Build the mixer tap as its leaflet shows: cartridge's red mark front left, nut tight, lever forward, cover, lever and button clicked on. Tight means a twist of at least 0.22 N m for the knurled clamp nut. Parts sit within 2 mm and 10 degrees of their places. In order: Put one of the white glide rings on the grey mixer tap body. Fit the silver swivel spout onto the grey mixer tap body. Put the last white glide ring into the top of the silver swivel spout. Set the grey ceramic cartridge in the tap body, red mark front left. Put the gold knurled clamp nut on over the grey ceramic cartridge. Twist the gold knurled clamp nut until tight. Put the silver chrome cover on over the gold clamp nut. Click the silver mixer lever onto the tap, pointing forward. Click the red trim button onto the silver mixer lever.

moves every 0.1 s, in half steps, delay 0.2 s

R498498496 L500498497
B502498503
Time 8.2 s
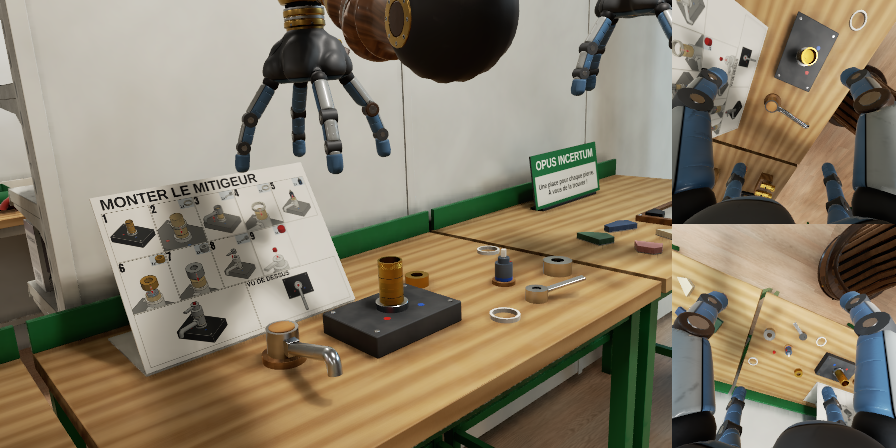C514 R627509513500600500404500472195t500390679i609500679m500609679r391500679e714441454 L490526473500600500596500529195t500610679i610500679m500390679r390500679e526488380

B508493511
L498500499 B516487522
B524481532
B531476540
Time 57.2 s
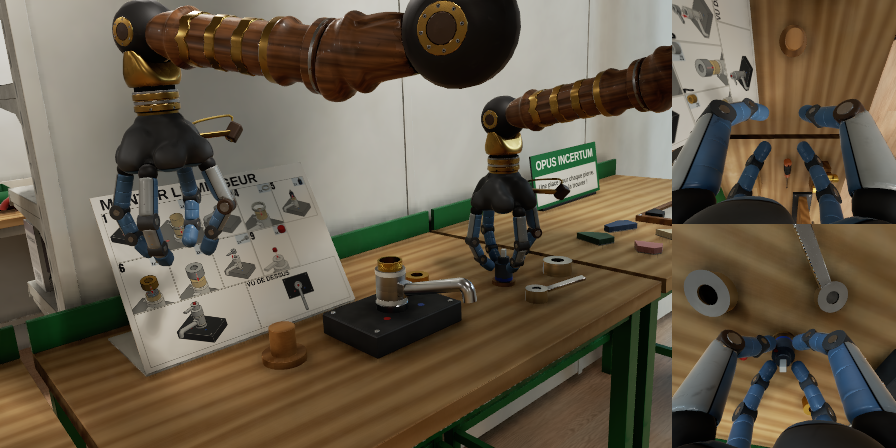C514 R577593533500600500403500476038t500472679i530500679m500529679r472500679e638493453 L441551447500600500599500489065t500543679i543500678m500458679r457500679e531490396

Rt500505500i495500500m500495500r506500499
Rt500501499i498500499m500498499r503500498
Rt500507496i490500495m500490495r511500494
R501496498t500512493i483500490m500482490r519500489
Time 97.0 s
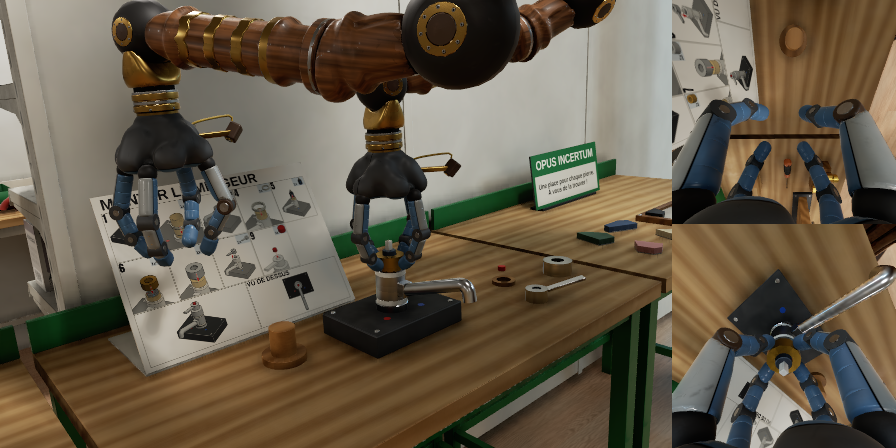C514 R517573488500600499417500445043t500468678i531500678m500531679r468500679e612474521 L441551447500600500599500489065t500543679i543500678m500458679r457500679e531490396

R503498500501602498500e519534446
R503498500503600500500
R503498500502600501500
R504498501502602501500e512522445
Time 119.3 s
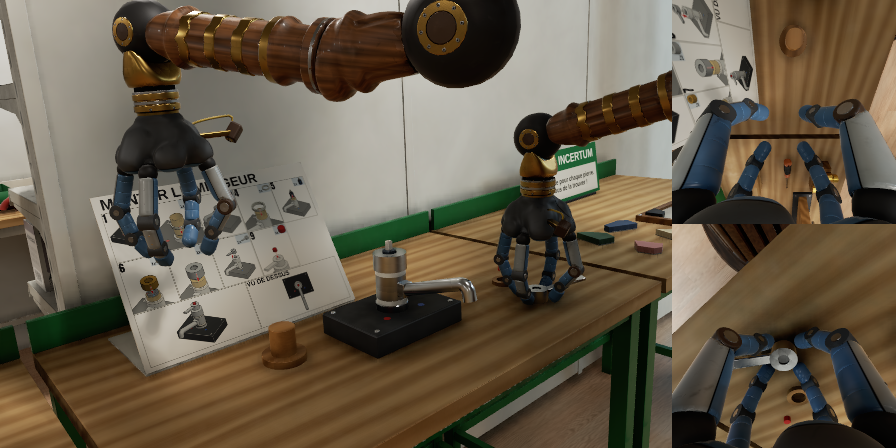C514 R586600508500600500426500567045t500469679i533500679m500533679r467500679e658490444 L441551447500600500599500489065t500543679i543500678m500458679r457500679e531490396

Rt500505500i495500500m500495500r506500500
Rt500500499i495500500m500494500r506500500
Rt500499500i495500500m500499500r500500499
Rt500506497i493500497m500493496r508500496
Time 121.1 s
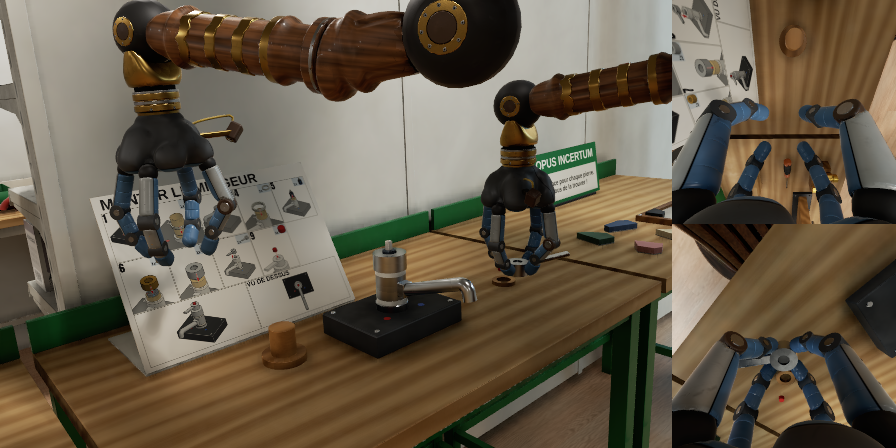C514 R574584505500600501438499578033t500475678i525500678m500527679r473500679e656491444 L441551447500600500599500489065t500543679i543500678m500458679r457500679e531490396

R417446475499534502500m499470482
R415448473499536502500
R413450474499536502500
R413452474499536502500
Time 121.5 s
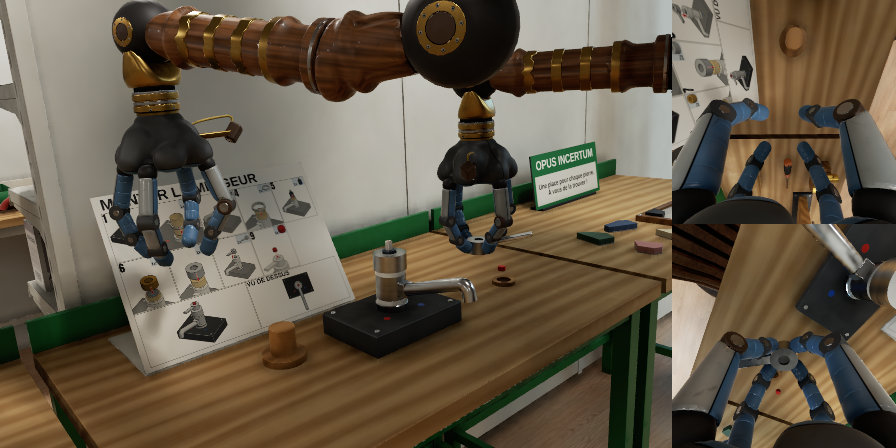C514 R555571499500600501460500592032t500475678i525500678m500527679r473500679e647492452 L440551448500600500599500489065t500543679i543500678m500458679r457500679e531490396

R413456474499536502500
R411460475499536502500
R416470476499534502500
R426480477499530502500
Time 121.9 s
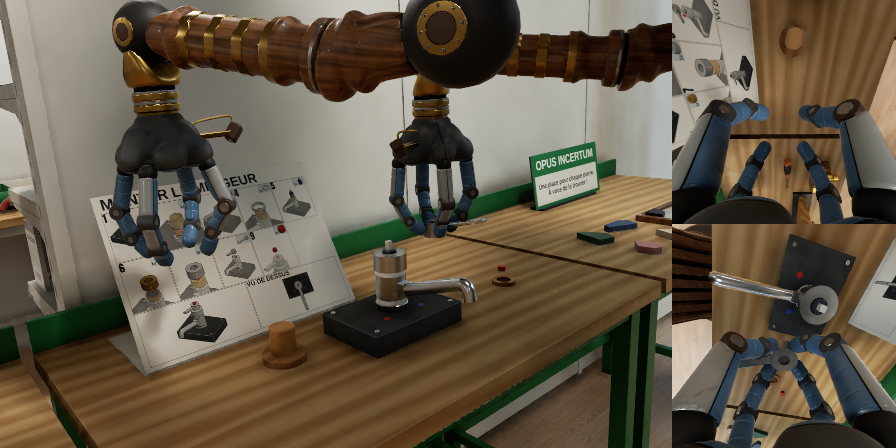C514 R535561493500600501488499599032t500475678i525500678m500527679r473500679e635493464 L441551447500600500599500489065t500543679i543500678m500458679r457500679e531490396

R449492483499522502500
R474504491497512503500
R491506498
R501502498
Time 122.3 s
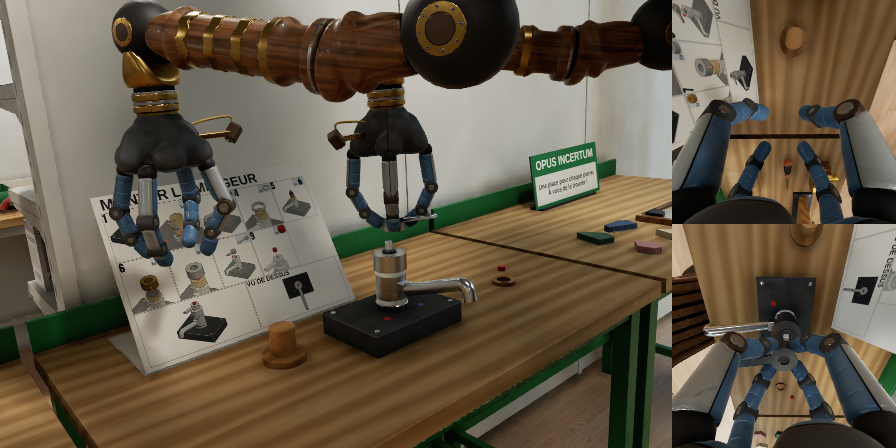C514 R518557489501600501510499599032t500475678i525500678m500527679r473500679e622491475 L440551447500600500599500489065t500543679i543500678m500458679r457500679e531490396

R503500500
hold
R502500501
hold
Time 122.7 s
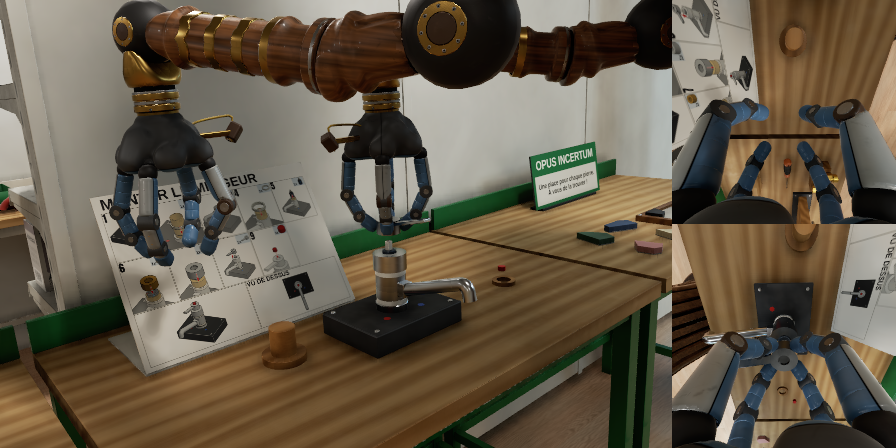C514 R517558488500600500512500599032t500475678i525500678m500527679r473500679e621491476 L441551447500600500599500489065t500543679i543500678m500458679r457500679e531490396

hold
hold
hold
hold
hold
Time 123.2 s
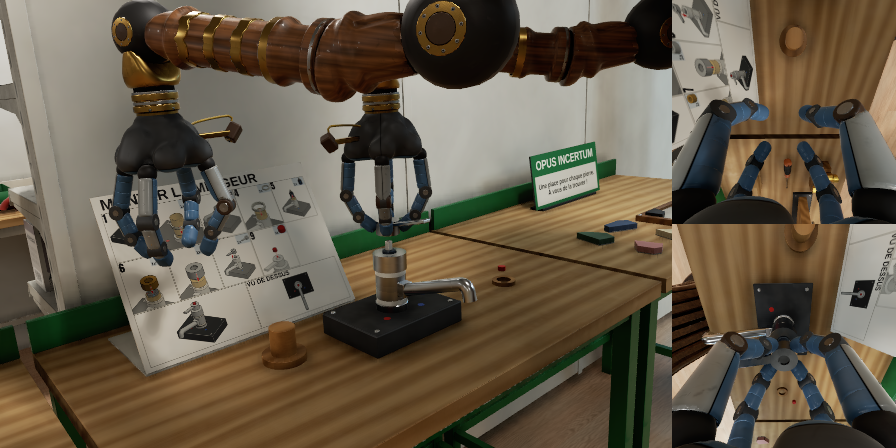C514 R517558488500600500512500599032t500475678i525500678m500527679r473500679e621491476 L441551447500600500599500489065t500543679i543500678m500458679r457500679e531490396

R506498500
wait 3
R503500500
R503506500498500499500
R503508500
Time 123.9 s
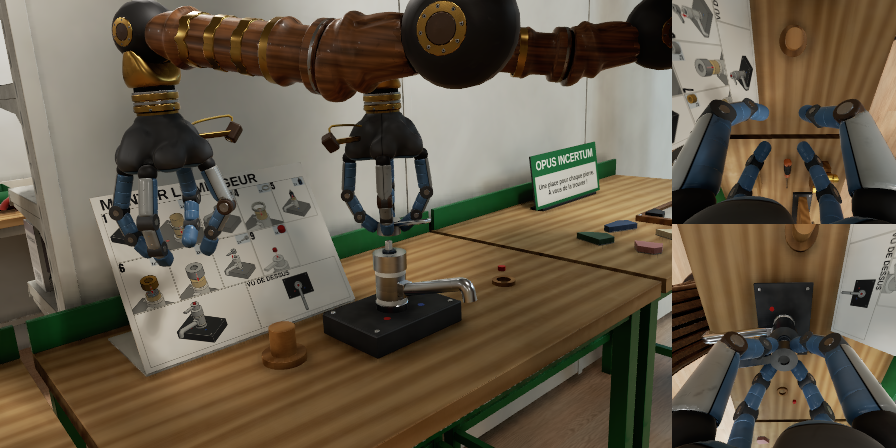C514 R517558488500600500512500599032t500475678i525500678m500527679r473500679e621491476 L441551447500600500599500489065t500543679i543500678m500458679r457500679e531490396

R503508500
R503508500500498500500
R503510500
R503510500
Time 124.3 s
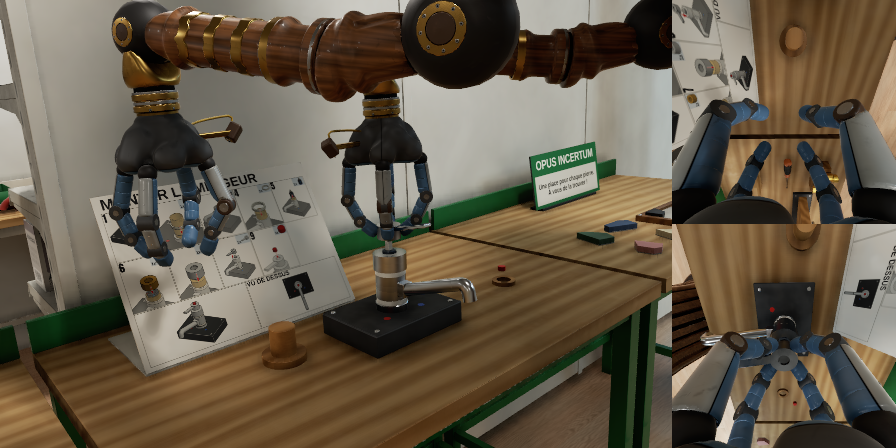C514 R517560488500600499512501599032t500475678i525500678m500527679r473500679e621491476 L440551447500600500599500489065t500543679i543500678m500458679r457500679e531490396

R503508500499500502500
R504510501
R504510501
R503510500
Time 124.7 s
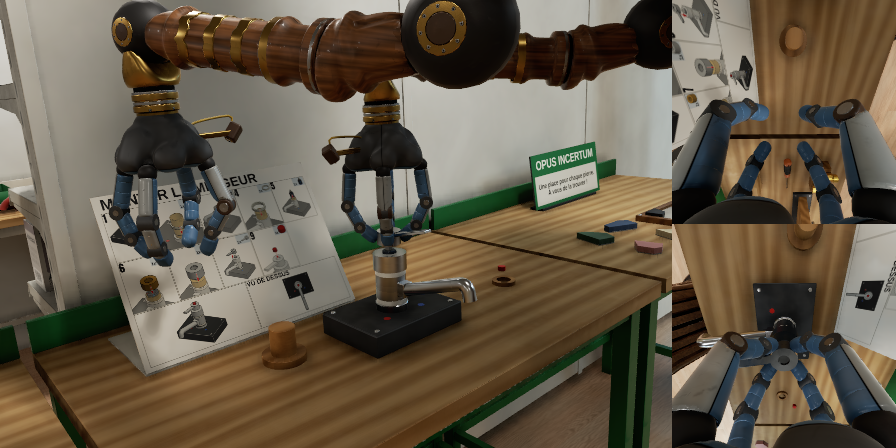C514 R517563488500600499511501599032t500475679i525500678m500527679r473500679e621491476 L440551447500600500599500489065t500543679i543500678m500458679r457500679e531490396

R503510500
R503508500
R506506500
R506504500
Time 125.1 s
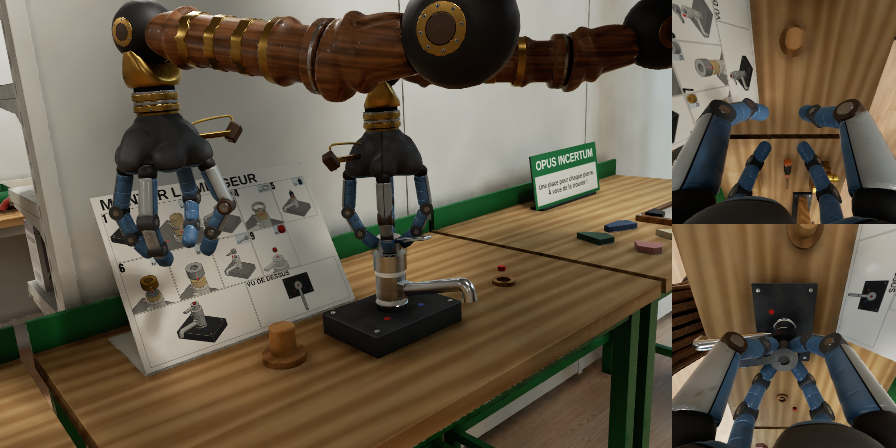C514 R517565488500600499511501599032t500475679i525500678m500526678r473500679e621491476 L441551447500600500599500489065t500543679i543500678m500458679r457500679e531490396

Ri471499483
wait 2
R506502500
R506498500
hold
R506496500
hold
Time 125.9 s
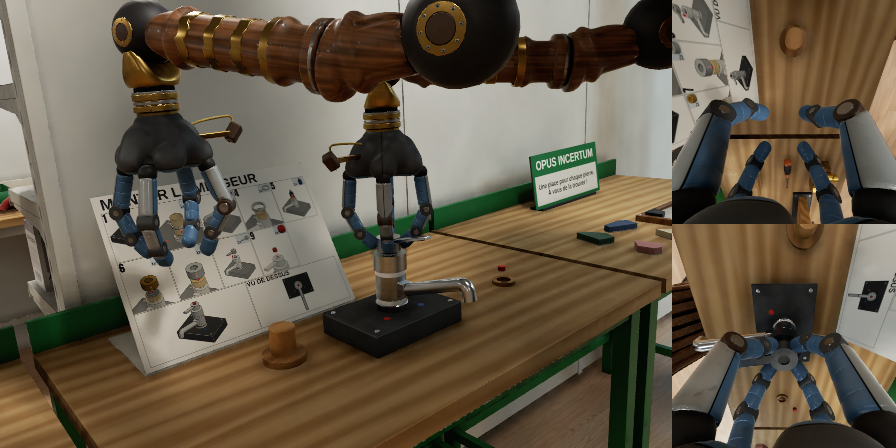C514 R517565488500600499511501599032t500475679i525500678m500526678r474500679e621491476 L440551447500600500599500489065t500543679i543500678m500458679r457500679e531490396

hold
Rt500517491i479499488m499477488r523499488
Rt500502499i498499500m499490496r503499500
Rt500469508i552500509m499527507r449499509
Rt500439507i591500498m500564506r400500492
Rt500430502i610501479m500568503r390501478
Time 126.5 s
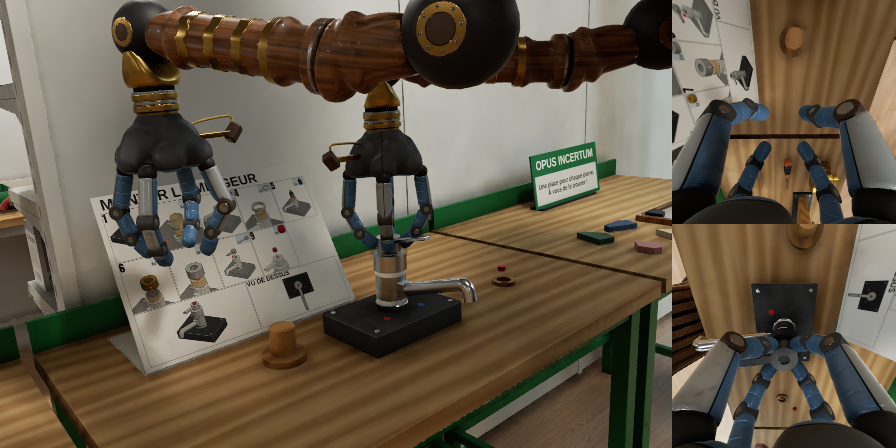C514 R517565488500600499511501599034t500473679i527499679m500527679r472500680e621491476 L440551447500600500599500489065t500543679i543500678m500458679r457500679e531490396

Rt500446494m500551498r424501471
Rt500471493m500534492
Ri515500489r487500490
Rt500495498i507500494
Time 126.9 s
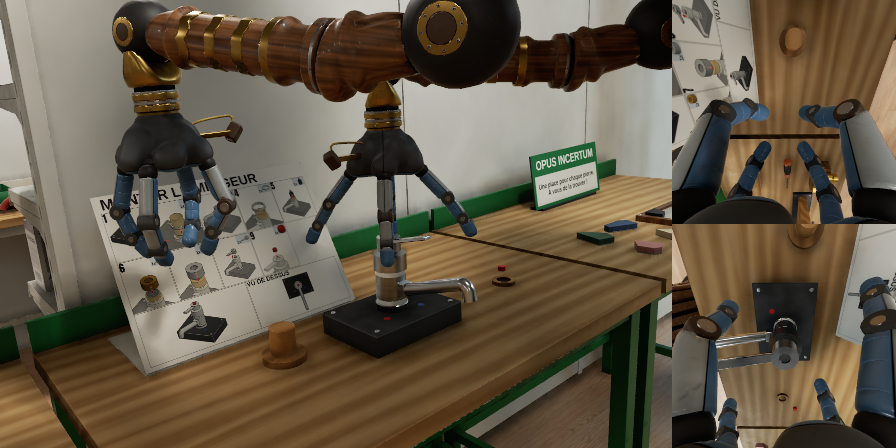C514 R517565488500600499511501599183t500396681i639500664m500598683r360500662e621491476 L441551447500600500599500489065t500543679i543500678m500458679r457500679e531490396

Rt500497498
R503498500i502500498r499500499
R503492500t500508500m500497500
R504476501t500514500m500491500
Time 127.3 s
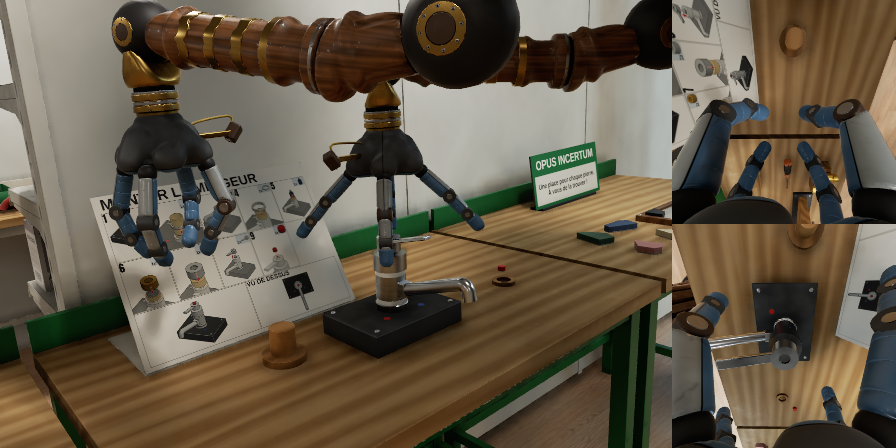C514 R517565488500600499511501599195t500391679i645500658m500609679r355500658e621491476 L440551447500600500599500489065t500543679i543500678m500458679r457500679e531490396

R508458506500502500500m500488500
R521444518500508500500t500508500m500489500
R537444534500514500500t500505500m500489500
R556464552501520498500t500504500m500489500
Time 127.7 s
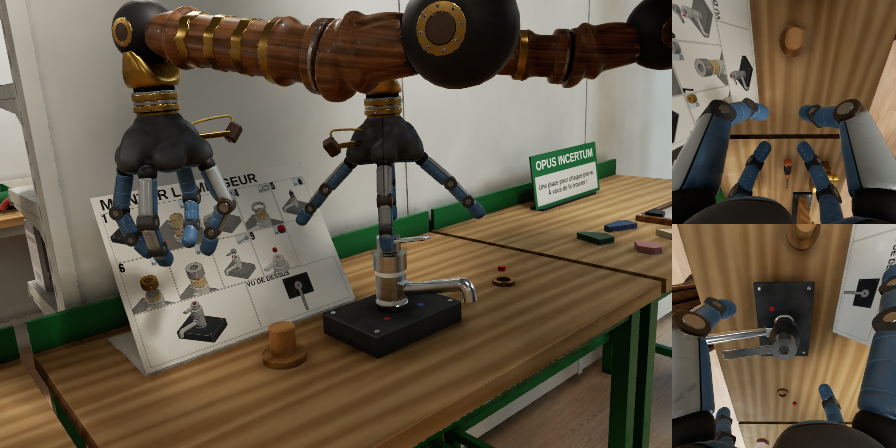C514 R518558489500600499513501599176t500404679i646500657m500599679r354500658e621491476 L440551447500600500599500489065t500543679i543500678m500458679r457500679e531490396

R567486564501524498500t500505500m500489500
R571506568501526498500t500506500m500489500
R571520568501528498500t500507500m500489500
R570530566501526498500t500507500m500489500
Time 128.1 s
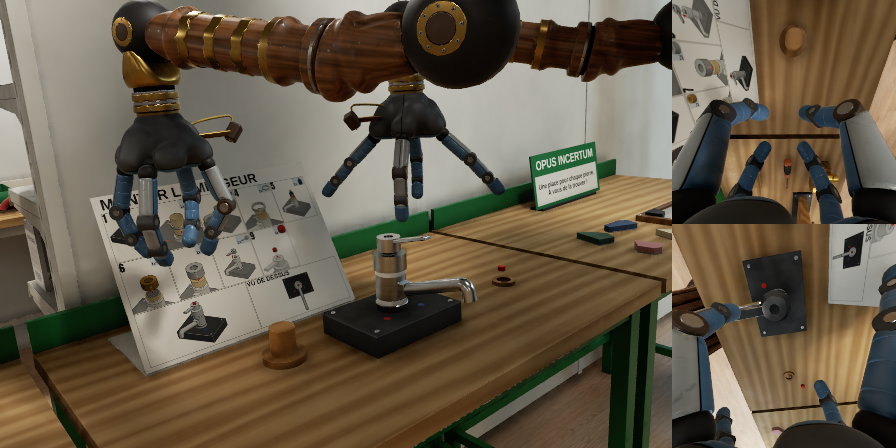C514 R530552501499600499528501596157t500410679i646500657m500586679r354500658e629492471 L441551447500600500599500489065t500543679i543500678m500458679r457500679e531490396

R568534565501526498500t500508500m500489500
R567538564501526498500t500508500m500489500
R565540562501524498500t500508500m500488500
R564542561501524498500t500508500m500488500
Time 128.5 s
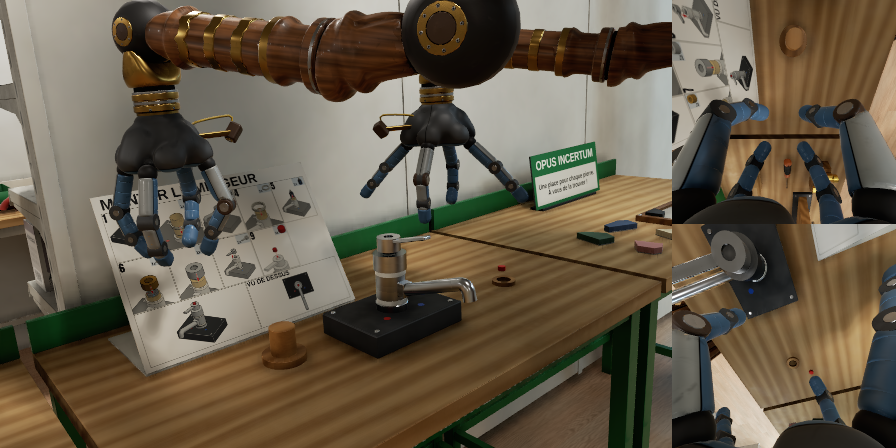C514 R546560518500600499549501587132t500420679i646500657m500572679r354500658e637493465 L441551447500600500599500489065t500543679i543500678m500458679r457500679e531490396

R565546560503524500500t500508500m500488500
R563548558503522500500t500509500m500488500
R562550557502522501500t500511500m500487500
R559552557502522501500t500512500m500487499
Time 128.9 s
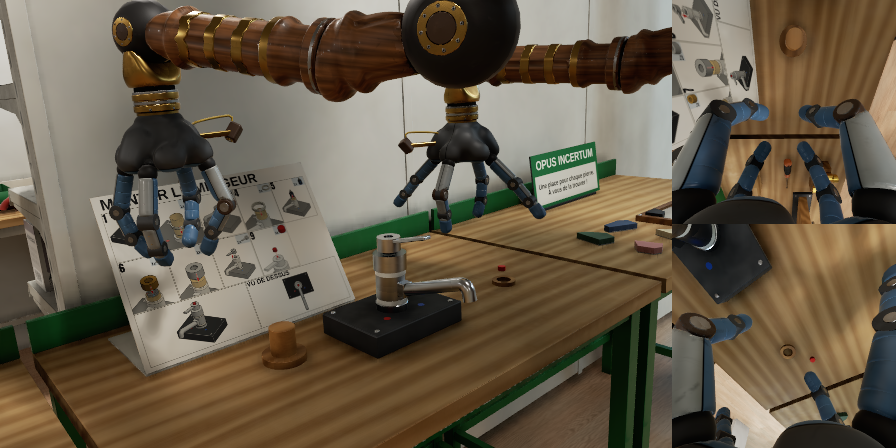C514 R558569530500600499563501578111t500429679i646500657m500560679r354500658e639493464 L441551448500600500599500489065t500543679i543500678m500458679r457500679e531490396

R559554554501522498500t500512500m500487493
R557554553501522498500t500513499m500487488
R554556553503520500500t500513499m500488486
R550558547503518500500t500512495m500488490
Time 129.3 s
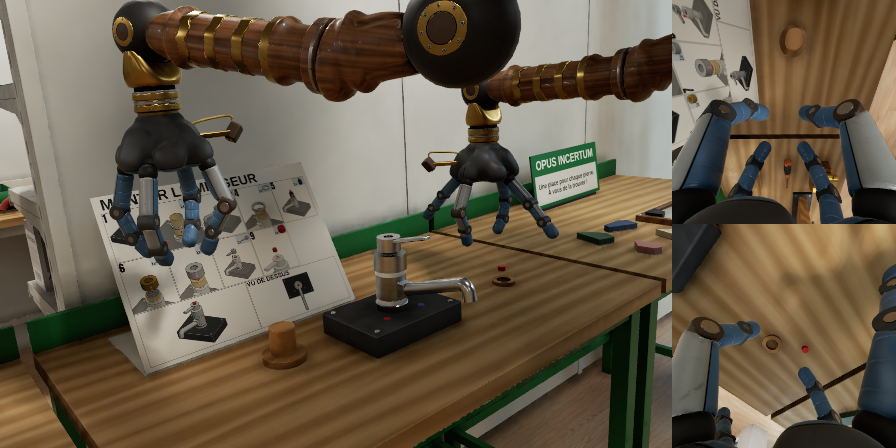C514 R571581542500600499575501566081t500443679i646500657m500543676r354500658e639493465 L441551447500600500599500489065t500543679i543500678m500458679r457500679e531490396

R541552535503514500500t500511492m500490495
R525536521502508501500t500510489m500496498
R512522510502504501500t500512488m500496499
R506510502t500512492
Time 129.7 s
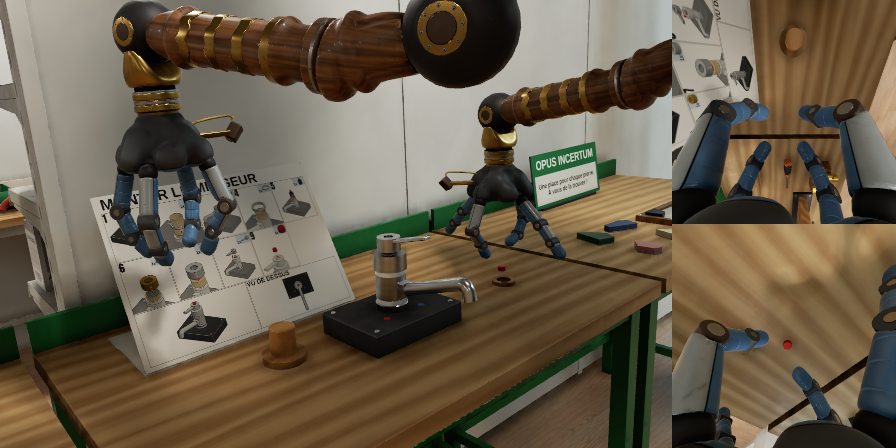C514 R581593552500600500583500556051t500459673i646500657m500530664r354500658e638493469 L441551448500600500599500489065t500543679i543500678m500458679r457500679e531490396

R501504498
Rt500502501i499500501m500497498
Rt500492504i500499500m500499500
Rt500498499i500499500
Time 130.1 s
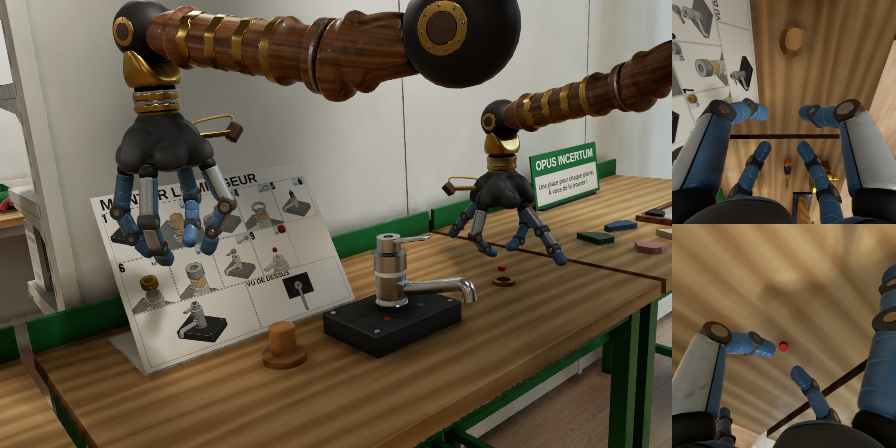C514 R581596553500600500583500555036t500472663i646500657m500527663r354500658e637493471 L441551447500600500599500489065t500543679i543500678m500458679r457500679e531490396

Rt500501498i501500500
Rt500507496i500501500m500498499
Rt500509496i495501504m500491495r505500505
Rt500503500i499500501m500501500r499500500
